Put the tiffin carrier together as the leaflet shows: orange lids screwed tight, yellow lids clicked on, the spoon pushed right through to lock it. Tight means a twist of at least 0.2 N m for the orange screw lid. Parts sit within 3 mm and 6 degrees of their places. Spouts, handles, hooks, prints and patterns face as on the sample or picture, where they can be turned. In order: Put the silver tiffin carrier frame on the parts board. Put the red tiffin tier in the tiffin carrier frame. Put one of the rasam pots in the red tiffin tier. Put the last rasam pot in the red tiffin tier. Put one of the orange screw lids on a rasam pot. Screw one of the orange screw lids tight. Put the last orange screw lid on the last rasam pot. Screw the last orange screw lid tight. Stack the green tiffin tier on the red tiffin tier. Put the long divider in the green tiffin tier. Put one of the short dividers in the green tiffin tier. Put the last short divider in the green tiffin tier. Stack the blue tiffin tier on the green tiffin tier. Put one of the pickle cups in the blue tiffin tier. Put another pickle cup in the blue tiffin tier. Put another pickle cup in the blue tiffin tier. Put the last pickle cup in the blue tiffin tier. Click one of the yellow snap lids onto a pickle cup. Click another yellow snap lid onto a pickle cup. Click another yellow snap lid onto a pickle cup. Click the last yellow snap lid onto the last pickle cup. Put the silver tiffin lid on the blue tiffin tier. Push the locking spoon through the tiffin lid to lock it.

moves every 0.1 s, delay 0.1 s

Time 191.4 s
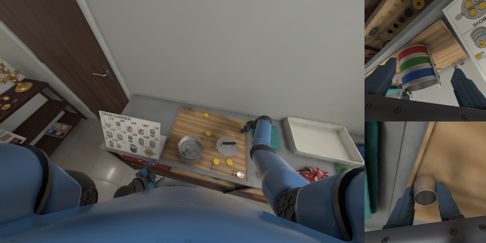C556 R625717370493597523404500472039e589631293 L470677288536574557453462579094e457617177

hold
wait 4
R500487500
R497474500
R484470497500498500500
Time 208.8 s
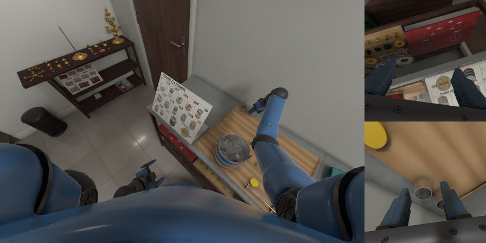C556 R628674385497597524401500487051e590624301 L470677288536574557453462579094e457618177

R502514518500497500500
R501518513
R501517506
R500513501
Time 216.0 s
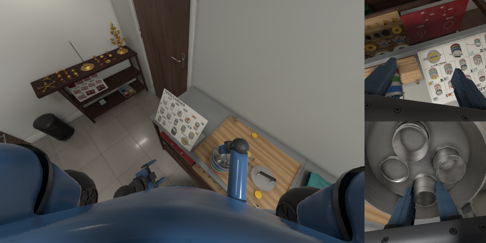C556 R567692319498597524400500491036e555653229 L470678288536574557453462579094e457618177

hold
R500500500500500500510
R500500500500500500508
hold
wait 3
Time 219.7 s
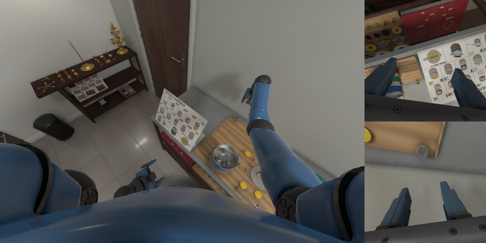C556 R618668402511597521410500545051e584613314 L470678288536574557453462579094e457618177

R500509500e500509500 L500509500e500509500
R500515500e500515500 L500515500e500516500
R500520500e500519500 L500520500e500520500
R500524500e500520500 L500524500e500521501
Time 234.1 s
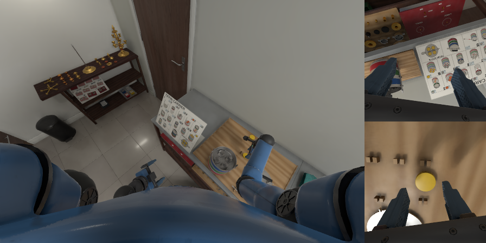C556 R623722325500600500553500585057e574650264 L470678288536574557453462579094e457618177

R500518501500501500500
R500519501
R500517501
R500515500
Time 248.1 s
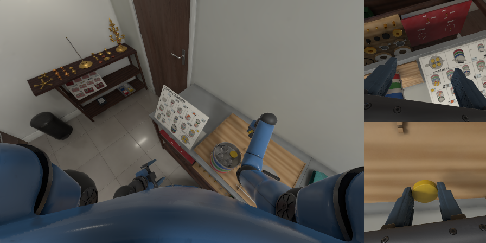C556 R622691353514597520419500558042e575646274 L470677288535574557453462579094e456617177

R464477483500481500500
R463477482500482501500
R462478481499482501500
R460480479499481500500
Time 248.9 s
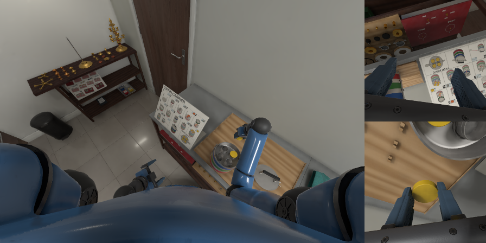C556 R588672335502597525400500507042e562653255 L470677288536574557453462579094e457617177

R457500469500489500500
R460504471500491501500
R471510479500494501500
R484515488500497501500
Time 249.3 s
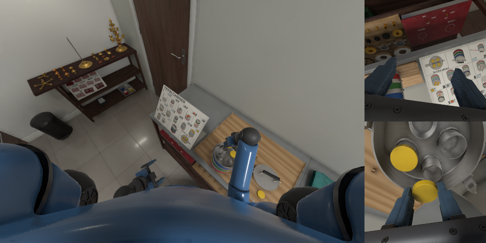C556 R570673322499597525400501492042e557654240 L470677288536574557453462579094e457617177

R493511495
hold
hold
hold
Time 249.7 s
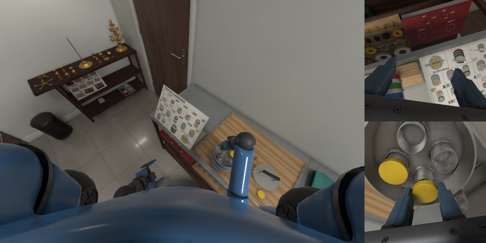C556 R567677320497597524400500490042e556653234 L470677288536574557453462579094e457617177

hold
R500502499
R501504500
R501505500
R500506500
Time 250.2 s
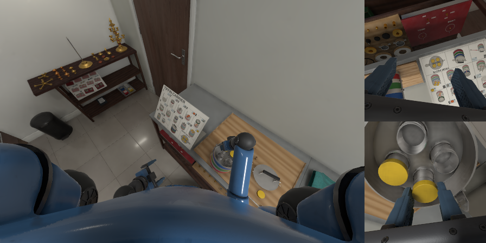C556 R567677320498597525400500490042e556653234 L470677288536574557453462579094e457617177

R500506500
R500505500
hold
hold
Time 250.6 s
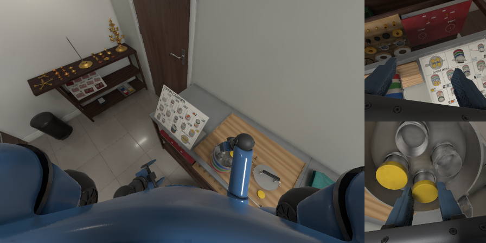C556 R567680320498597525400500490042e555653233 L470677288536574557453462579094e457617177

hold
R500504499499499500500
R500508499
R500512499498500500500
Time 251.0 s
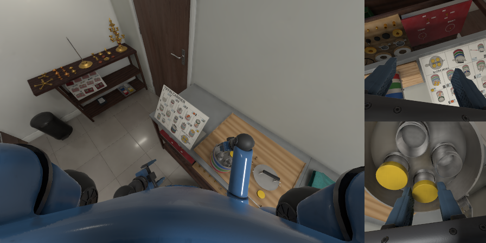C556 R567680320498597525401500489042e555653233 L470677288536574557453462579094e457618177

R500515498
R500515498
hold
R500512499
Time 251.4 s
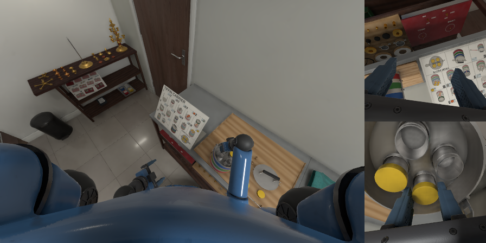C556 R568681320498597525401501490042e556653233 L470678288536574557453462579094e457618178

hold
hold
R500513499
R500514499497500501500
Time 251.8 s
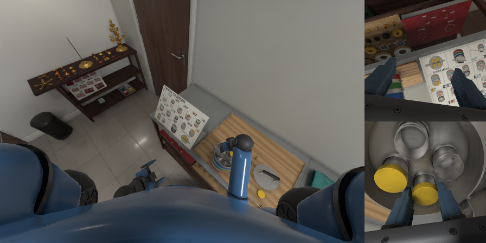C556 R568681320498597525401501490042e556653233 L470677288536574557453462579094e457618178

R500514499
hold
hold
hold
R500506499499500500510
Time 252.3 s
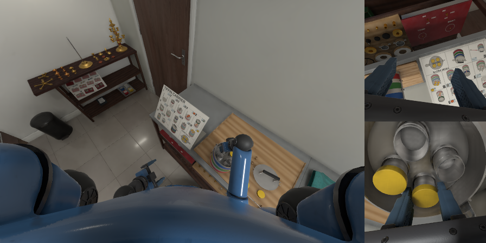C556 R568682320497597524401500490042e556653233 L470677288536574557453462579094e457618177

R500501500500500500508
R500501500
R500501500
hold
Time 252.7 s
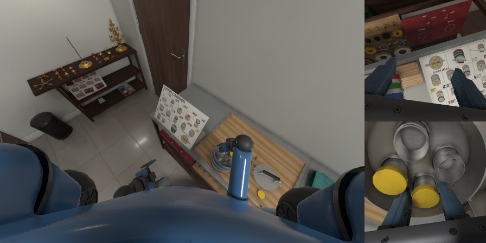C556 R567683319497597524401500490052e555653231 L470677288536574557453462579094e457617177

hold
hold
hold
hold
hold
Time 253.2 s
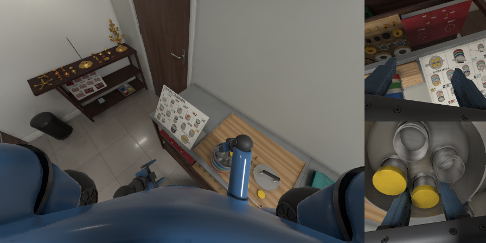C556 R567683319497597524401500490050e555653232 L470677288536574557453462579094e457617177

R500498500 L500498500
R500491500e500491499 L500492500e501491500
R500483500e500482499 L500483500e501482500
R500478500e500478500 L500478500e500478500
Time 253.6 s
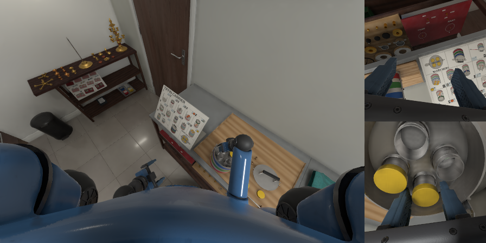C556 R567682319497597524401500490050e555652232 L470677288536574557453462579094e457616177

R500476499e500479501 L500475500e500478499
R500475500e500480501 L500475500e500478499
R500478500e500480501 L500478500e500479500
R500482500e500480499 L500482500e500480500
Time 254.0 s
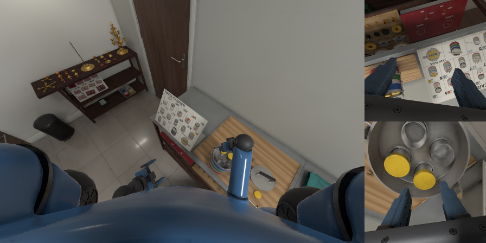C556 R567681319497597524401500490050e555652232 L470676288536574557453462579094e457616177

R500489500e500481497 L500489500e499483501
hold
hold
hold
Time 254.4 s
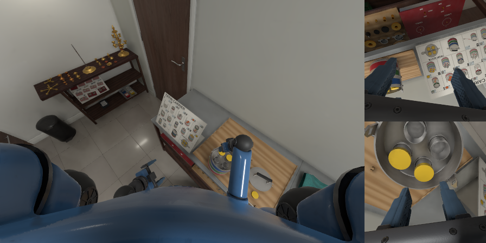C556 R567683319497597524401500490050e555653231 L470678288536574557453462579094e457618177

hold
hold
R500508500496500499467
R500516500491500499500
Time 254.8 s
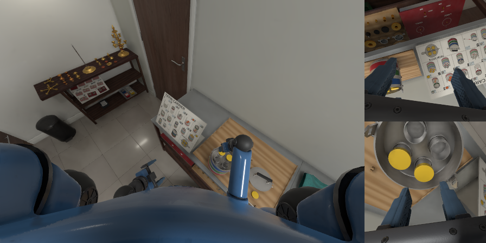C556 R567683319497597524401500490050e555653231 L470678288536574557453462579094e457618177

R500521500487500499500
R500522501487500498500
R500518501489500499500
R500512499492501499500
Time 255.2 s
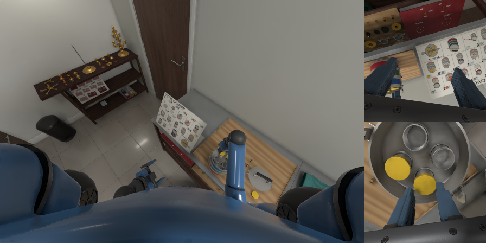C556 R567693319500600505401501489030e557654239 L470678288536574557453462579094e457617177

R500506499
hold
R500502500
R500505500
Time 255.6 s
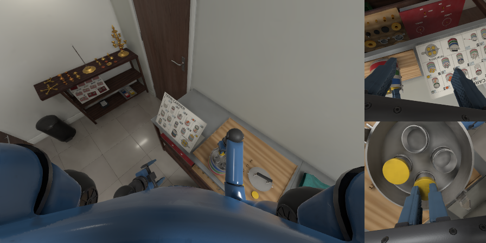C556 R567695320501600500400501490017e557654242 L470678288536574557453462579094e457618177

R500508499499500500500
R500509499
R500513498499500501500
R500516498498500501500
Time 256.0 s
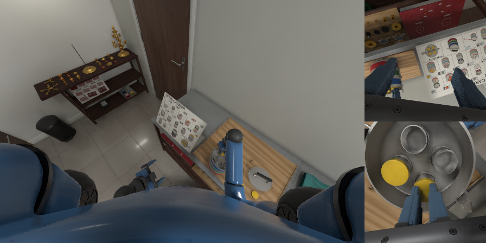C556 R568696320501600500400501490017e558654243 L470678288536574557453462579094e457618177

R500516498
R500516498
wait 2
R500509498499499500500
R500503499500499500500
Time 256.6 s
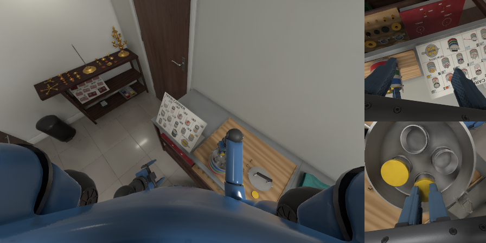C556 R568697320501600500400501490017e558654244 L470678289536574557453462579094e457618178

R500497500
R500493500
R500493500
hold
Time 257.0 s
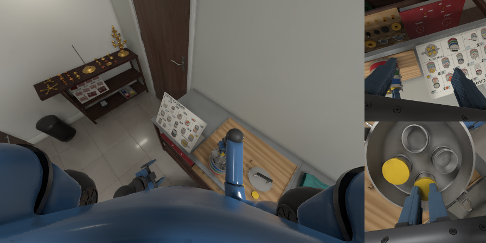C556 R567695319501600500401501490017e557654242 L470677288536574557453462579094e457617176

hold
hold
R501489502501499500540
R502478504502498500500
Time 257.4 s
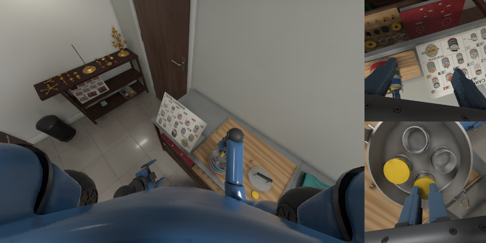C556 R567694319501600500401501490017e557654243 L470677288536574557453462579094e457618177

R505477509504493500500
R508482513506488499500
R509486514507487499500
R508487513507489500500
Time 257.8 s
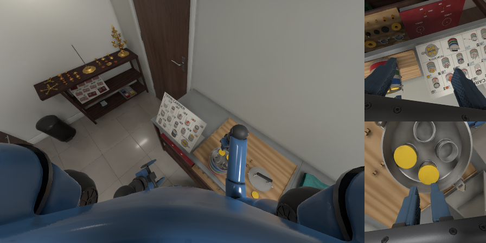C556 R569685323501600506402502479029e558654245 L470677288536574557453462579094e457618177

R505491510505492500500
R503495506503495500500
R502497503501497500500
hold
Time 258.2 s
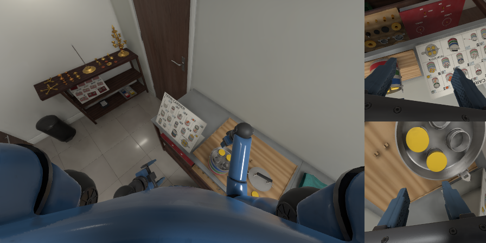C556 R572681328499599514406504467057e558654247 L470677288536574557453462579094e457618177

hold
hold
B499500497
B497499488
B494497476
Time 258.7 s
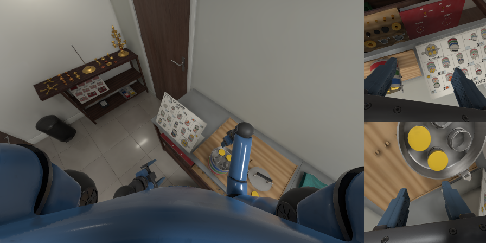C556 R572681328499599514406504466057e558654247 L470678288536574557453462579094e457618177

R500500499 B491495464
B487494453
B484494444
B483493436
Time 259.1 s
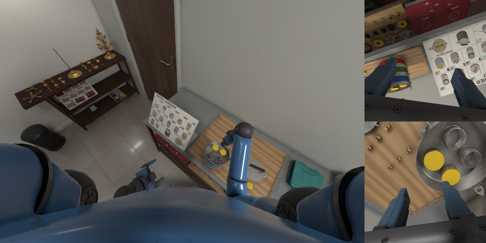C556 R572681328500599514406504466057e559654247 L470678288536574557453462579094e457617176

B482493431
B480493427
B480493426
B481492427
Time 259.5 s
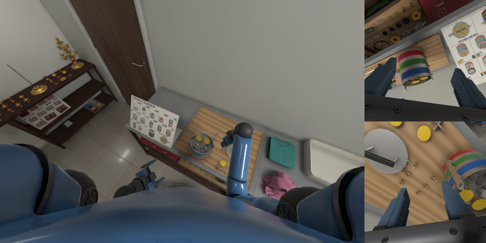C556 R572681328499599514406504466057e559654245 L470677288536574557453462579094e456618177

B482492430
B483493436
B485494443
B487495452
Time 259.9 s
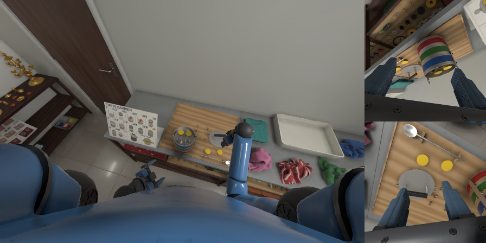C556 R572681328499599514406504466057e558654248 L470677288535574557453462579094e456618177

B490496462
B493497474
B497498486
hold
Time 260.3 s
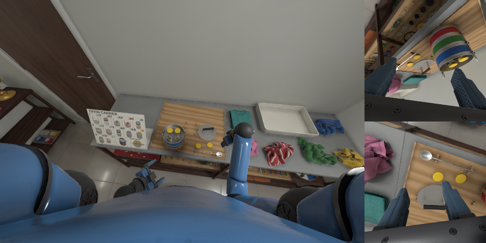C556 R572681328499599514406504466057e558654247 L470677288535574557453462579094e456618177

hold
hold
hold
hold
